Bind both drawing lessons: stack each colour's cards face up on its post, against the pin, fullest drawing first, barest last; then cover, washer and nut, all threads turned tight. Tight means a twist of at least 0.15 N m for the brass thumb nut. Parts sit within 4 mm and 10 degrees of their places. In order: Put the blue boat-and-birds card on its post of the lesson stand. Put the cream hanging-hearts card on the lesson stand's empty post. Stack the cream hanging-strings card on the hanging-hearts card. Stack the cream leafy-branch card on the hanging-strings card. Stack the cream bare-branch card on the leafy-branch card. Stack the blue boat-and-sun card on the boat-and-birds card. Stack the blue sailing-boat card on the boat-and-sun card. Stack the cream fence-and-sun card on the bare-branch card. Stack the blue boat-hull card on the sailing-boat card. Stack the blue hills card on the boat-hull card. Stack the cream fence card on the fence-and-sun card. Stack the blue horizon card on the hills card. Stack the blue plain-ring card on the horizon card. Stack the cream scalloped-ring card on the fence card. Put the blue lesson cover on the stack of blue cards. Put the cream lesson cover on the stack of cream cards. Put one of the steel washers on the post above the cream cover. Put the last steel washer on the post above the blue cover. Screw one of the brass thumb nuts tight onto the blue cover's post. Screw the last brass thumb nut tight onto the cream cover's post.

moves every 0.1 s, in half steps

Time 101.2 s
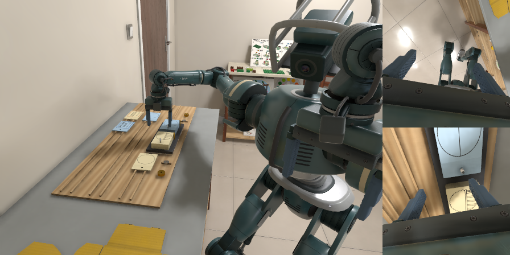C526 R465623503500600500600500494084e530576538 L556567328500600500438500579110e629528316

R438500418500484500500
R438500418500484500500
R438500418500484500500
R439500420501484502500
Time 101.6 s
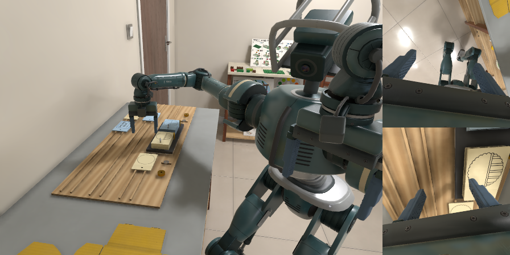C526 R451623485501600500600499506084e510576530 L556567329500600500438500579110e629528316

R438502418499484503500
R439504420498484501500
R439502420500484500500
R438504418501484502500
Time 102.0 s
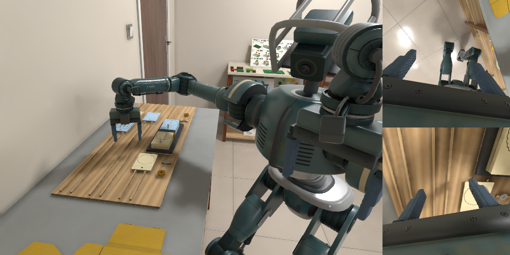C526 R438624467501600500598499518084e492579517 L556567329500600500438500579110e629528316

R438508418501486502500
R443510425501488502500e446504428
R451514435499490503500e457500435
R464518456
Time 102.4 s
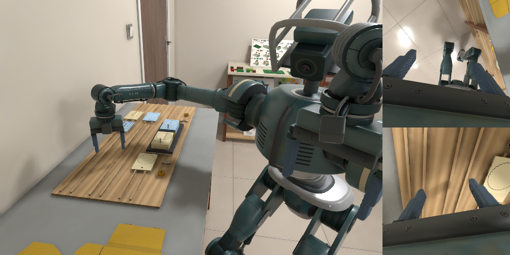C526 R426626451500600500596500527084e480580501 L556567328500600500438500579110e629528316

R481522477
R493514492500498500500
hold
hold
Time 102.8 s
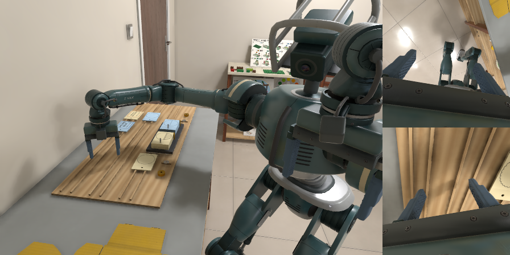C526 R423629448500600500596500529084e478581498 L556567328500600500438500579110e629528316

hold
hold
B499499499
B496495493
B490488483
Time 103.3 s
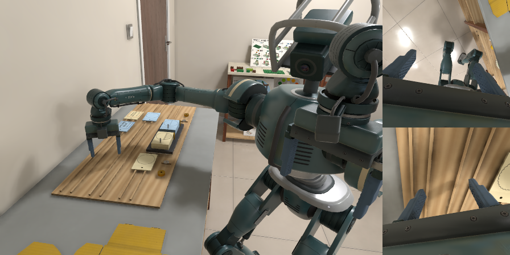C526 R423629452500600500596500528084e479581500 L555567330500600500439500579110e628528316

B483480471
B477474463
B475472458
B475472459
